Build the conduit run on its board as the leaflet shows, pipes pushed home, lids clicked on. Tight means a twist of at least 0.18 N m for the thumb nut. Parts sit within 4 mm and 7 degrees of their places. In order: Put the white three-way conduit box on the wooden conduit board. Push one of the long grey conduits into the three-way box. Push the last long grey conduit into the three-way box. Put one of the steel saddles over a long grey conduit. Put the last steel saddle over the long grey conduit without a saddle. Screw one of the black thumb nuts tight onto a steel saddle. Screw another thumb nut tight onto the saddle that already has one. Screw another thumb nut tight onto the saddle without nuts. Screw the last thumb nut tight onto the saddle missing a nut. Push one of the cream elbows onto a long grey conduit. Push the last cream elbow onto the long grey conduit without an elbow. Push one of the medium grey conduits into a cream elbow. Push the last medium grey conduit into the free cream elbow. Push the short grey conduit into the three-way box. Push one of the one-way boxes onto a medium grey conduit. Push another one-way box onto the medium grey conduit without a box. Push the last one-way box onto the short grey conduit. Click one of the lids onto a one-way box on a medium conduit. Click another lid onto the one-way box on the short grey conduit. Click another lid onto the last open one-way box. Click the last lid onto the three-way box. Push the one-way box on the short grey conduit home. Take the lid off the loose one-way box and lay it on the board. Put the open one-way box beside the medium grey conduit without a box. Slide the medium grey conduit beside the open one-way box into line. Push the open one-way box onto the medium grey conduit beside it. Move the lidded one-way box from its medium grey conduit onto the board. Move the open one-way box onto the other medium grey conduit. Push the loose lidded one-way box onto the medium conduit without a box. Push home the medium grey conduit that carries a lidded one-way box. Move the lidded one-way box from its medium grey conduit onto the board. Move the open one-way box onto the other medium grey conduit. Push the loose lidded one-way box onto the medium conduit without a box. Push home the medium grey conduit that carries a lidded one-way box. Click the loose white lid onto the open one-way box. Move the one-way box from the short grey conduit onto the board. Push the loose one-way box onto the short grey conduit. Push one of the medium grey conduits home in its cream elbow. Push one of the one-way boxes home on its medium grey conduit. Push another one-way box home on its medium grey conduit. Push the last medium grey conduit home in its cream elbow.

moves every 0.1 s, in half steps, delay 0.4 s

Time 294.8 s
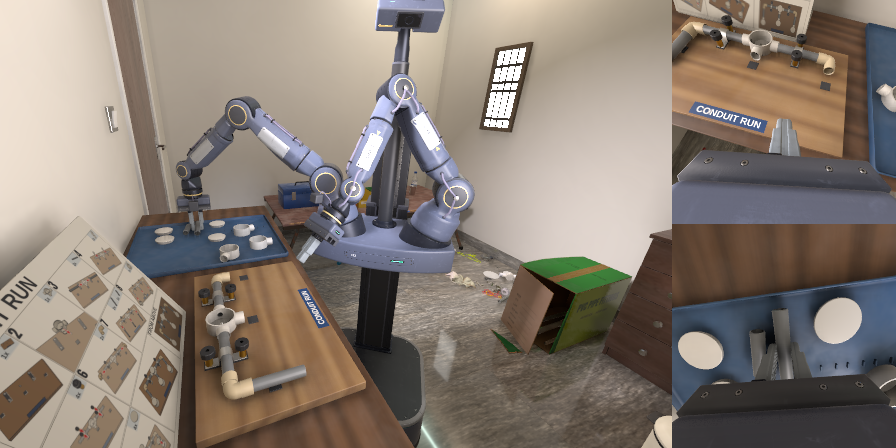C521 R371619521500600500593500537019e430509505 L480600429444573461443499582000e545492483

R543466458500476500500 L535518423502500496500
R556484444500468500500 L518540446
R561492438500466500500 L500560470501500498500
R562496436500464500500 L493556487
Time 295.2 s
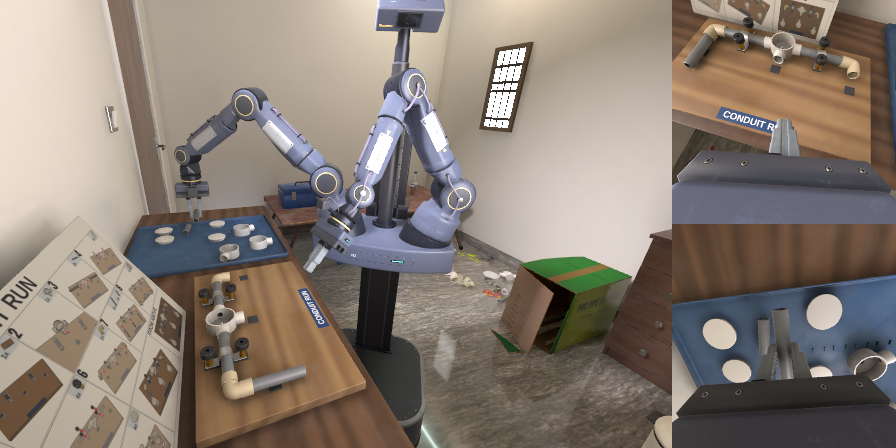C521 R372602519500600500592500540019e438499504 L489600412446575462442500582000e550490463

R562496436500464500500 L496540495
R565494435498464499500 L500524500
R565494435499464497500 L502514501
R562496436500464500500 L504510502
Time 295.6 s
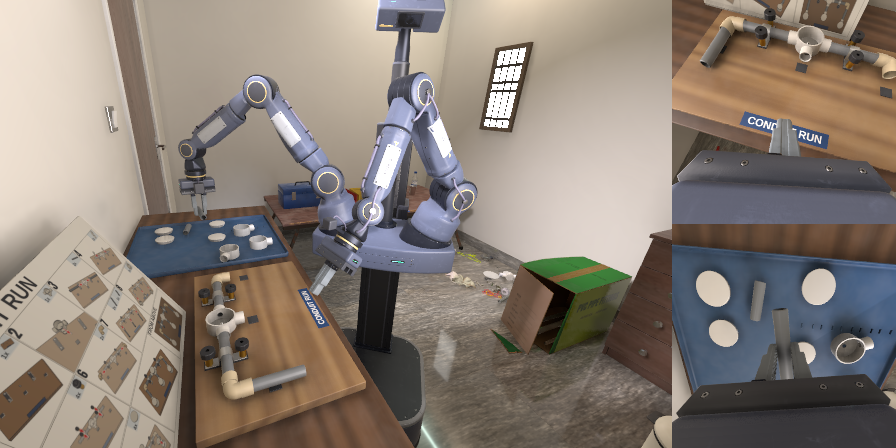C521 R384599506499600500580500560019e447492502 L491610401447576463442500582000e544497453

R562496436500464500500 L507508504e485510510
R563496434500464500500 L511514506e484512509
R565496435500464500500 L512520507
R565494435500464500500 L516524509
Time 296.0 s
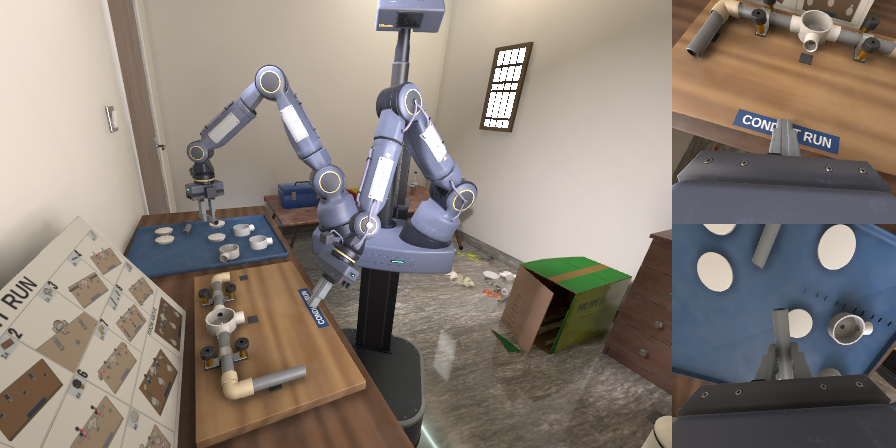C521 R397599492500600500560500580019e455486502 L490615401447576463442500582000e540500452

R563494434498464499500 L519528510
R563496434498464499500 L519530510
R563496434500464500500 L521532511
R563494434500464500500
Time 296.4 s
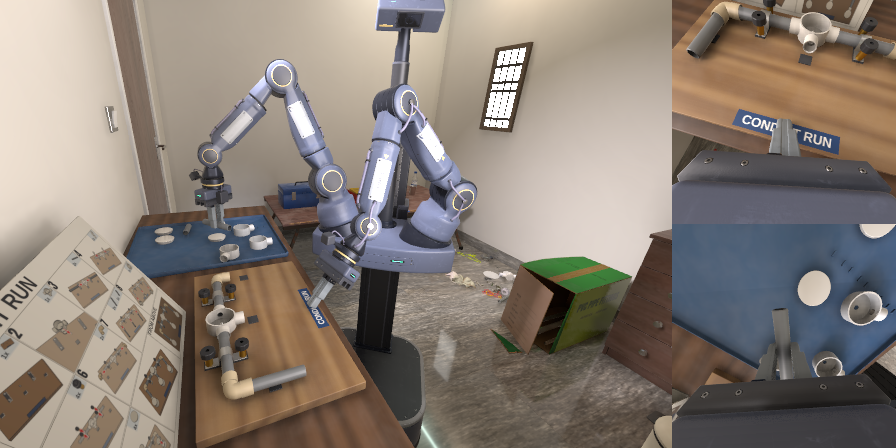C521 R410598477499600500536500593019e461484502 L490615401445574462442500582000e538501454

R565494435501464498500
R562494436500466500500
R564494432498464499500
R563496434498464499500
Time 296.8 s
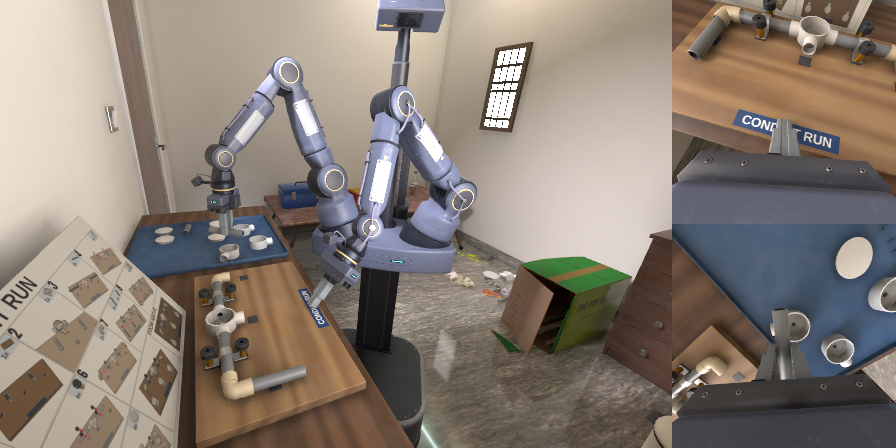C521 R423597462499600500509500600019e462483502 L490615401444573461442500582000e537502455

R562496436500464500500
R556502444500468500500
R549512452500474500500
R530534471498484499500
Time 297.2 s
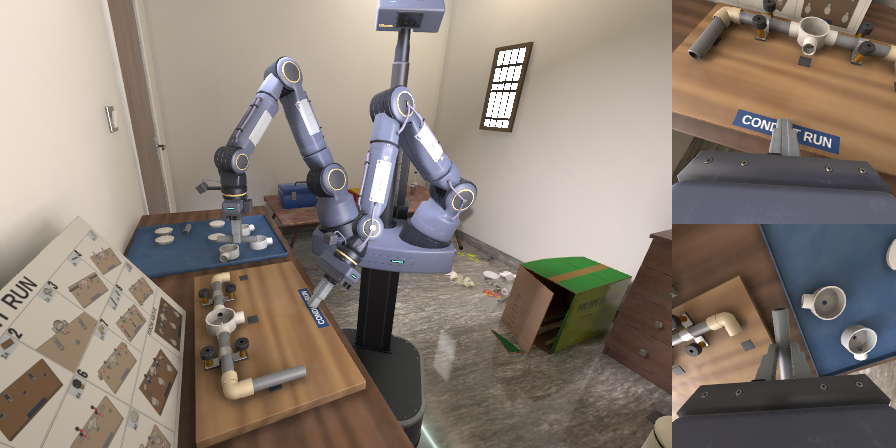C521 R436597448500600500482500598019e460484498 L490615401443573461442500582000e537502455

R514550487498492499500
R505546498
R504528502
R502512501
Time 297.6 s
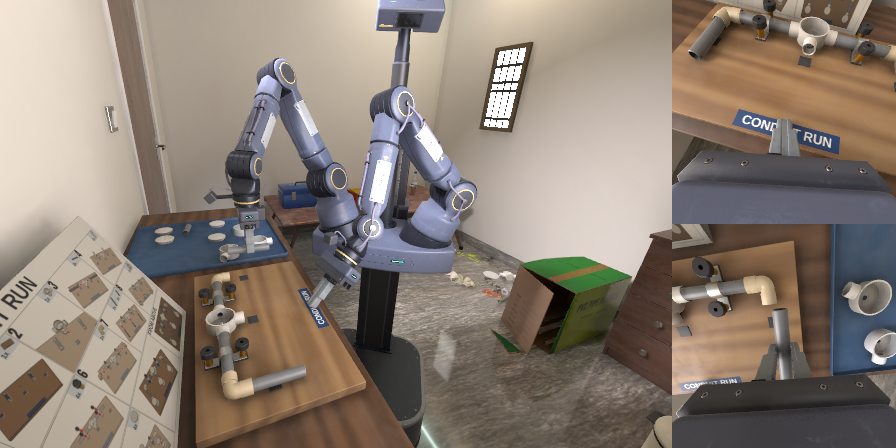C521 R447599436499600500461500592019e456487491 L490615401443573461443500582000e537502455

R502504501
hold
hold
hold
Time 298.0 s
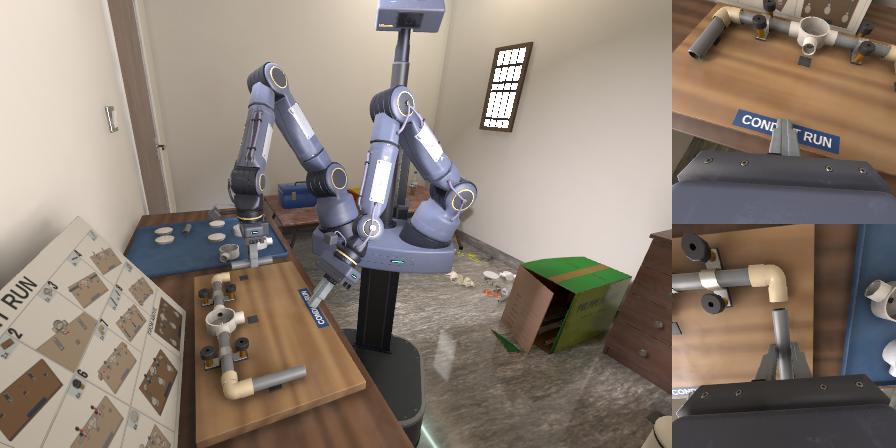C521 R448608435500600500459500591019e452490486 L490615401443573461443500582000e537502455

R502512501500494500500
R500526500500490500500
R496528500500492500500
R492522498
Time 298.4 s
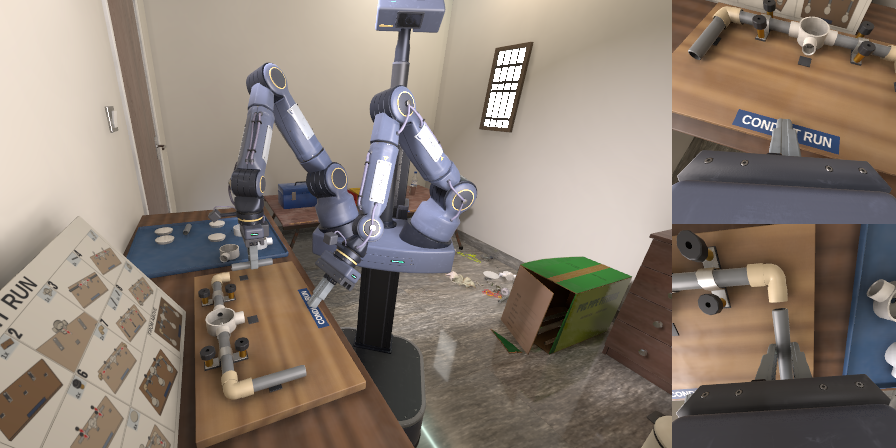C521 R448608435500600500459500591019e452490486 L490615401443573461443500582000e537502455

R488512498
R486504497500498500500
R488498501500494500500
R489498503499492502500
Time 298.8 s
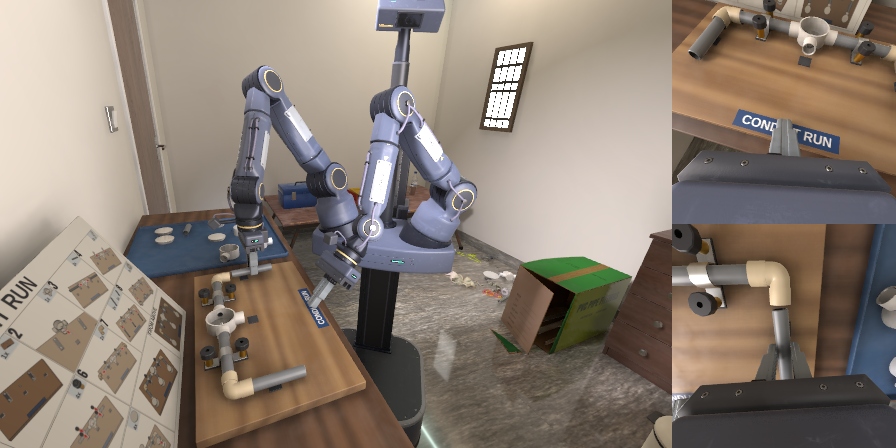C521 R446614435500600500455500589019e449493482 L490615401444573461443500582000e538502455

R489498503499492502500
R489496503499494502500
R487496502499494502500
R487498502499492502500
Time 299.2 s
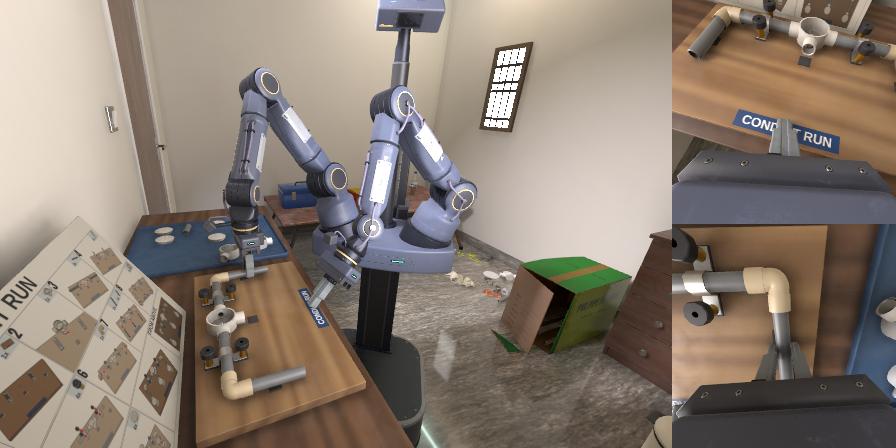C521 R443615435500600500451500587019e448493482 L490615401443573461443500582000e537502455

R482498495
R476498489501498503500
R475498487
R476498485
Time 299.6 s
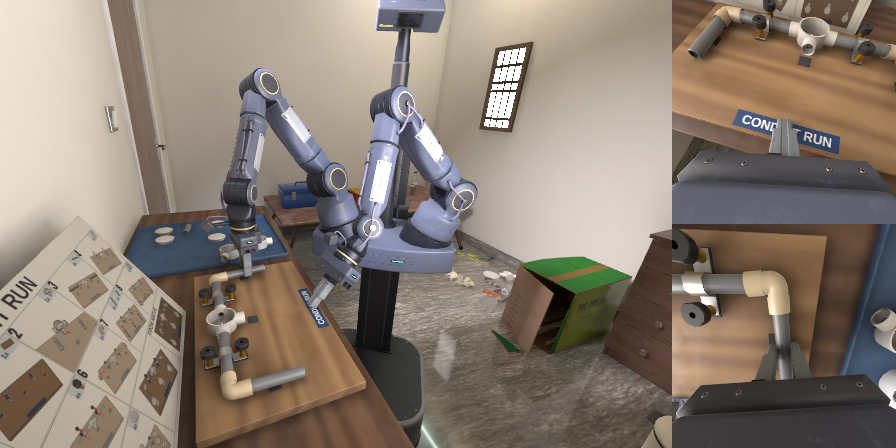C521 R441614435500600500446501584019e447494483 L490615401443572461443500582000e537502455

R481498490
R482498490
hold
hold
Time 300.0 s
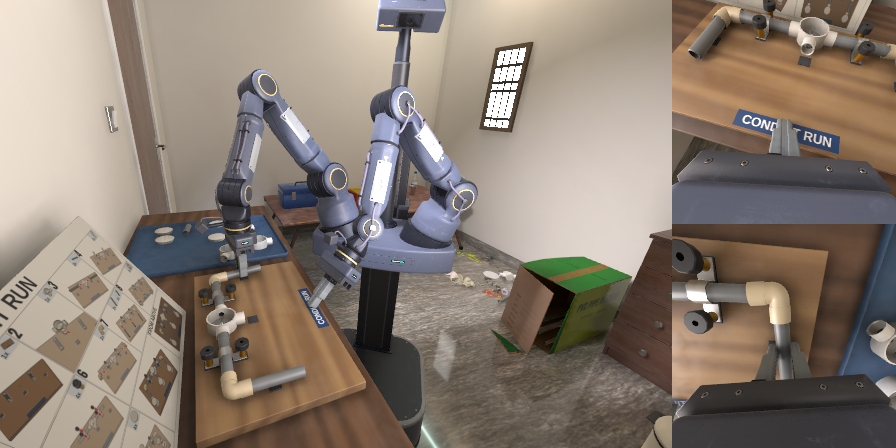C521 R439614434501600501445500584019e446495482 L490615401443572461443500582000e537502455

R490498490496506503500
R496498491496510503500
R505500491498512504500
R510500494498512504500
R515500494498512504500
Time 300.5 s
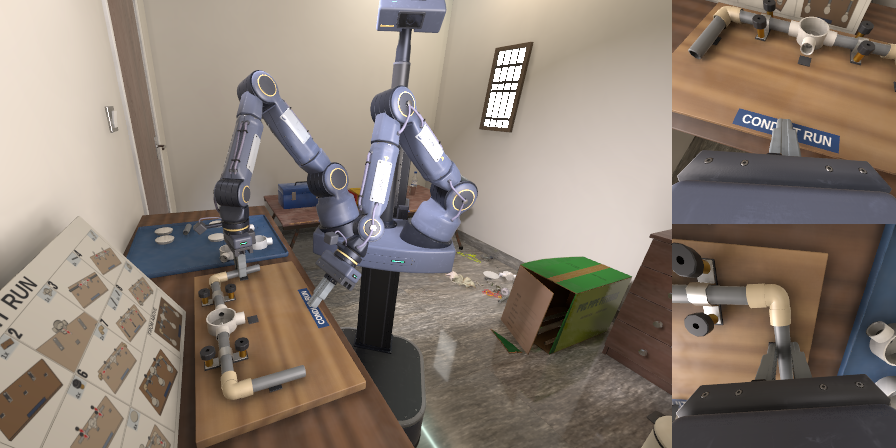C521 R439614434502600501447500585019e445495482 L491615401443573461443500582000e537502455

R516498495499510502500
R517498498500508500500
R513498500500506500500
R511498501500504500500
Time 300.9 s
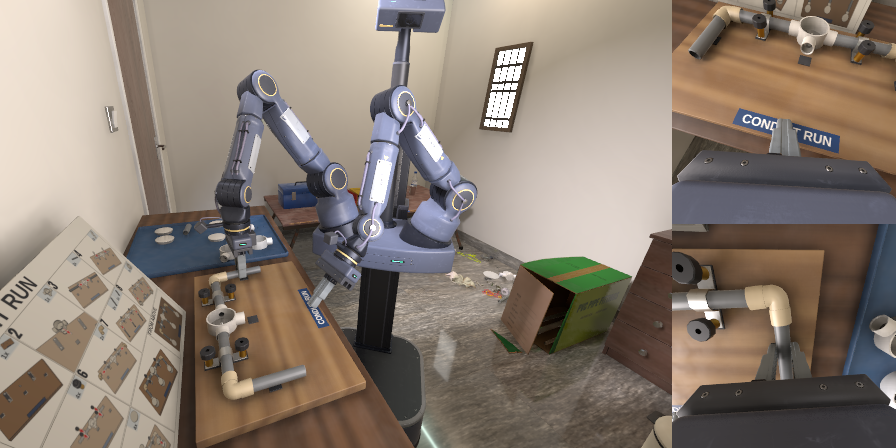C521 R440614433500600500453500588019e447495481 L491615401444573461443500582000e538502455

hold
R507500504
hold
R507498504501500498500
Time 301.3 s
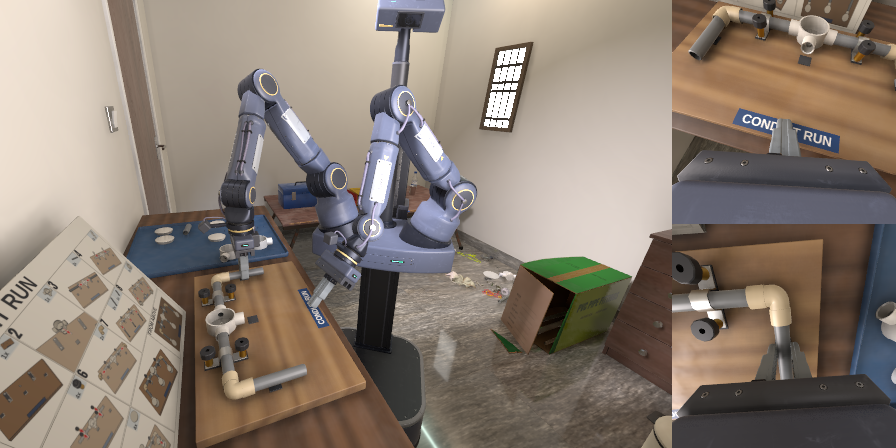C521 R442614432499600500459500591019e448494480 L491615401444573461443500582000e538502455

hold
hold
hold
R504498502500500500500
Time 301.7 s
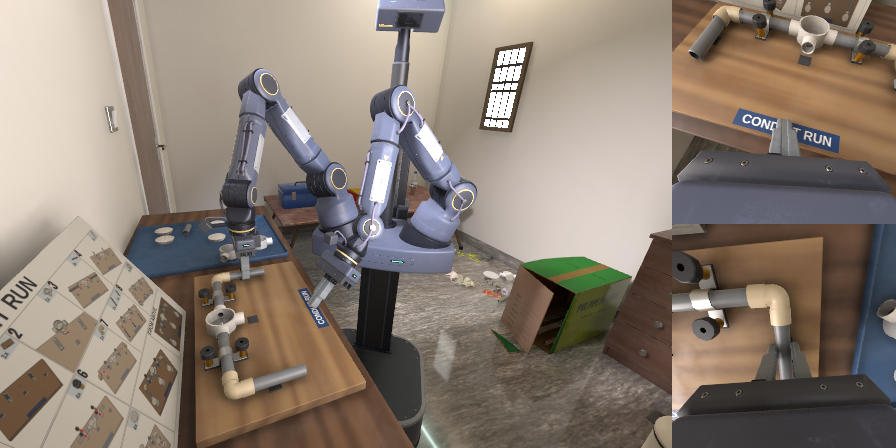C521 R442614432499600500459500591019e448494480 L491615401444573461443500582000e538502455

R502498501500500500510
R502498501500500500507
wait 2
R502494501
R502470501 L520534509
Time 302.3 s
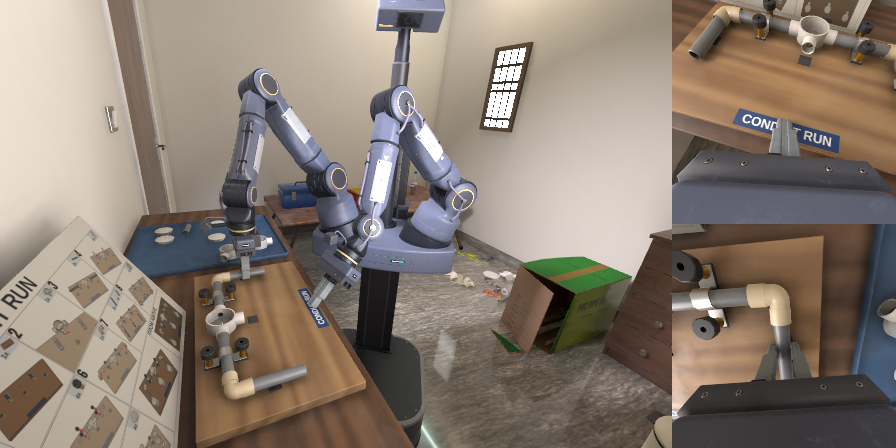C521 R442614432500600500459500591027e448494480 L491615401444573461443500582000e538502455

R501444503500502500507 L520536509
R489434512500508500500 L522538510
R476444528500516500500
R460466544500524500500
